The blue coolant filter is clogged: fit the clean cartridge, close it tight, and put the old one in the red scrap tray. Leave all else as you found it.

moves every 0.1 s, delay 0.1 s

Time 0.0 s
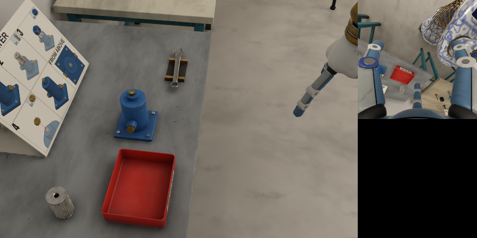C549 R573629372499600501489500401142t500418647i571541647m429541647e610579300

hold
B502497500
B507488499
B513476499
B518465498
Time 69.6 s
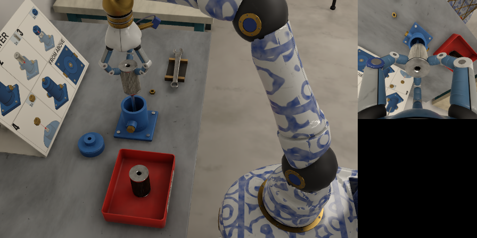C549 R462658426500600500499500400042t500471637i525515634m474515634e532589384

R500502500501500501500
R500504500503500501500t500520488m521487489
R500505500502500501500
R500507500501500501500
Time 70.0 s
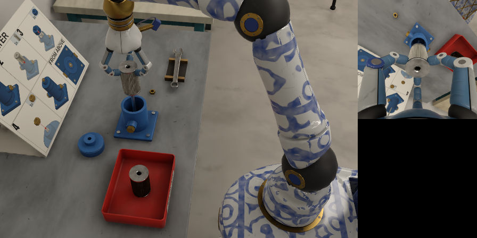C549 R462659426499600502499502400042t500472637i525516634m474515634e533589383

R500507501
R500507500
R500511500
R500516501
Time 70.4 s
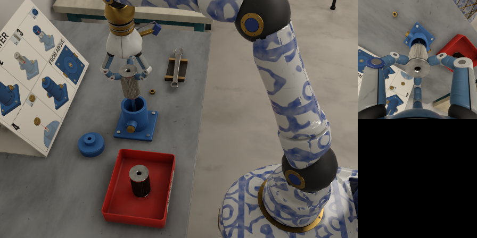C549 R462663426498600502499502400042t500472636i525516634m474516634e533588383

R501521501
R500525501
R500527500
R500528500
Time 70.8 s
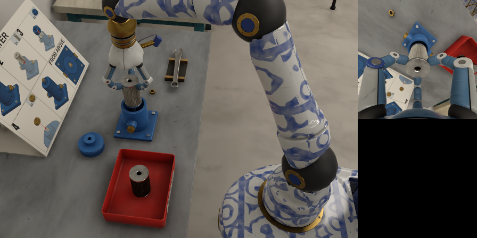C549 R462673426498600502499502400042t500472636i525516634m474516634e532590385

R500527501
R500526501
R500523500
R500518500
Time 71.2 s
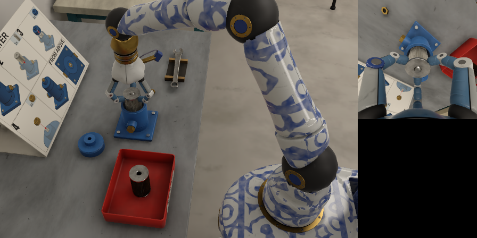C549 R462686426498600502499502400042t500472636i525516634m474516634e529592387

R501513501
R500509501
Ri479486488m522487488
hold
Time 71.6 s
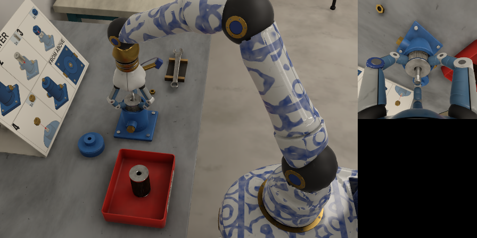C549 R462691426498600502499502400042t500472636i525516634m474516634e528594389

R500500500
hold
Rt500513497i483490492m516489493
R500498501t500506498i494496498m506496498
R500497501t500500499i500500501m500500501
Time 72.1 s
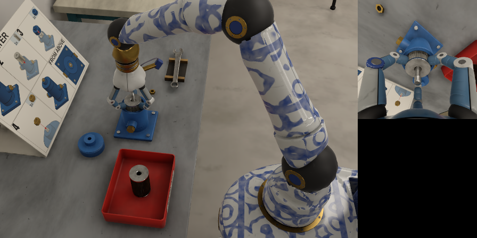C549 R462691426498600502499502400043t500472637i526516634m475516634e528594389

R500497500t500499498i501501500m499501500
R500497500500499500500t500498498i501501499m499501499
Rt500498499i501501499m498501499
R500498500t500495500i504502501m496502501
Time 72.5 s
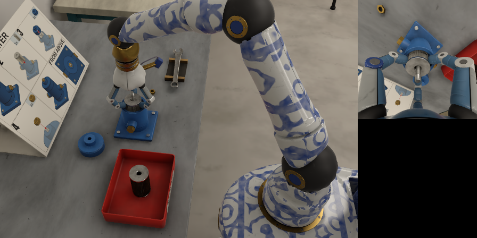C549 R462690426498600502499502400047t500470637i528517635m473517635e528593388

R500494500t500492504i507504506m492503506
R500489500t500494503i505502505m495502505
R500479500499501499500t500498502m497500503
R500469499t500502499i496497496m504497496
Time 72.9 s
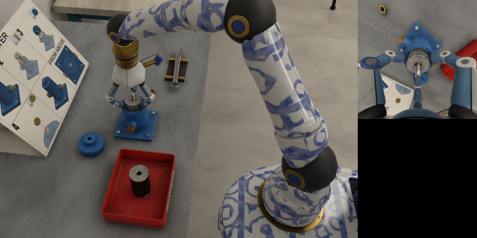C549 R462687427498600503499503400061t500463639i534520639m466520639e529593388

R496466497498500499500t500506494i495497494m505496494
R491469494t500505493m505497494
R480481487499500499500t500504497i498499500m502499500
R469492479t500507498i490494498m510494498
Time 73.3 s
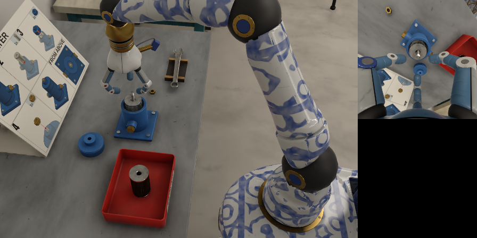C549 R460673425499600500499500400050t500468634i529517635m471516634e530591386

R458499472t500499501i499499498m501500499
R452503468t500501500i497498498m503498498
R454509469t500496499i504502498m496502499
R461517473
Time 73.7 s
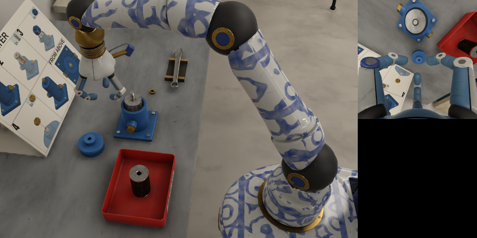C549 R443672413500600500499500400043t500469634i525514633m475514633e518598384

R473530481i502501500
R485540490i501501500
R494541497
R499535500
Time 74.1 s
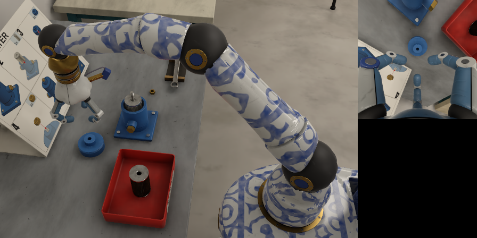C549 R431684405501600499499499400047t500468632i527516633m473515633e507607383

R501525500
R501515500
R500507500
hold
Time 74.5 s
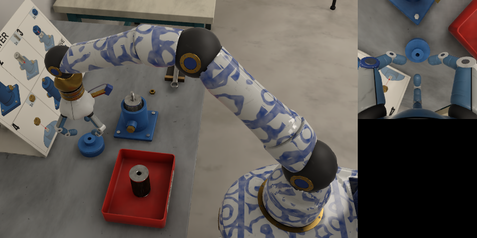C549 R430696404500600499499499400048t500468632i527516632m473516633e506610384

hold
hold
R501504500501499500500
R501510500
R500515500
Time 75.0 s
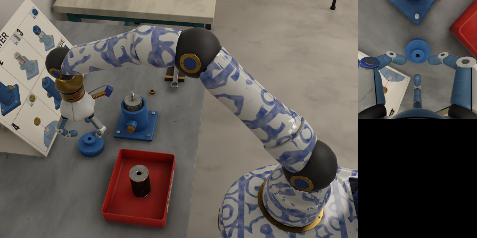C549 R430697404500600500499500400048t500468632i527516632m473516633e505610384

R500517500
R500518500
R501518500
R500515500
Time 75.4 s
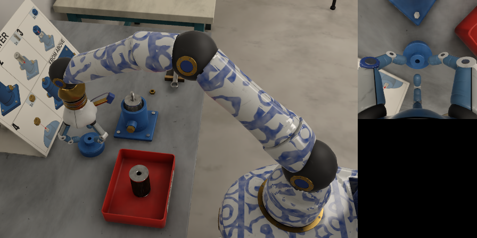C549 R430704404500600500499500400048t500468632i527516632m473516633e504612384

R500510500
R500505500
R500502500
hold
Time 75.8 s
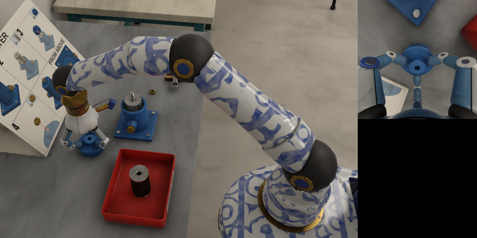C549 R430710404500600500499500400048t500468632i527516632m473516633e503614385

Rt500505500i495497500m505497500
Rt500511500i491494500m510495500
Rt500511500i490494500m511494500
Rt500510500i490494500m510494500
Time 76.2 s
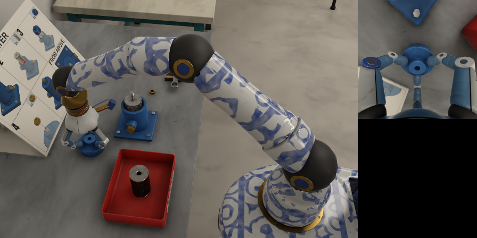C549 R430710404500600500499500400039t500472633i524514633m476514633e503614385

Rt500498500i500500499m505497500
Rt500505496i491495494m509495494
Rt500512491i482490486m517490485
Rt500514491i480489486m518490485
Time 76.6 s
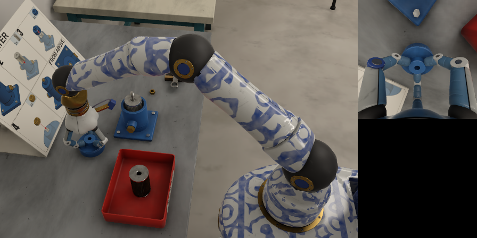C549 R430710404500600500499500400030t500476633i520511634m481511634e503614385

Rt500512493i483491488m516491488
Ri484490489
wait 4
R500498500
hold
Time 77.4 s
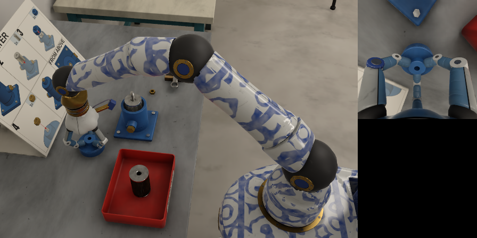C549 R430710404500600500499500400027t500477632i519511632m482509633e503614385

hold
hold
R501495500
R501489500
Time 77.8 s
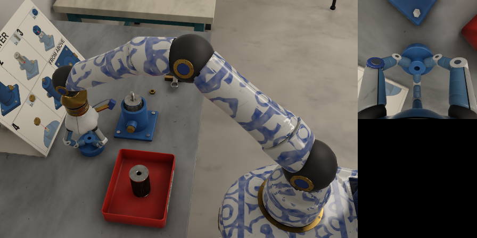C549 R430710404500600500499500400027t500477632i519511632m482509633e503614385

R500483500
R500479500i485489489m517492488
R500481500t500513492i483488487m519491485
R500486500t500515491i481486485m521490483
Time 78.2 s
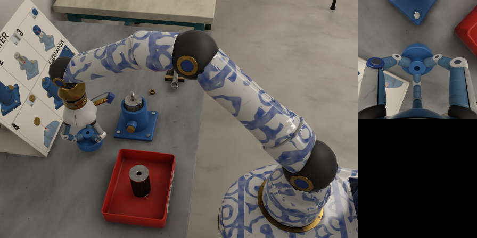C549 R431702404500600500499500400027t500477632i519511632m482509632e504612384

R500492500t500517489i479486482m523489480
hold
Ri479485482
hold
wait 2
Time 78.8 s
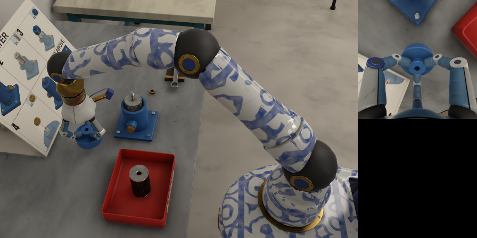C549 R430700404500600500499500400027t500477632i519511632m482510632e505610384

R500494500
R500488500
R501478500
R501467500
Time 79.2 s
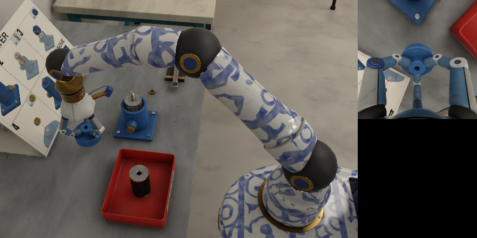C549 R430696404500600500500500400027t500477632i519511632m482510632e506610384

R500455499
R501449500500501500500
R507452504
R515461510
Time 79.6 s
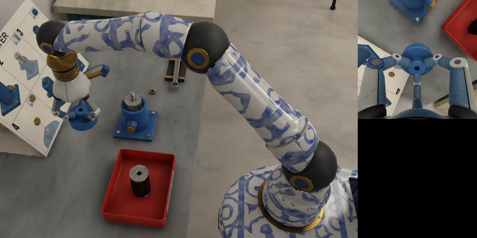C549 R431679405499600501499501400027t500477632i519511632m482510632e509605382

R527475519
R538490526499500499500
R545499530
R545503531
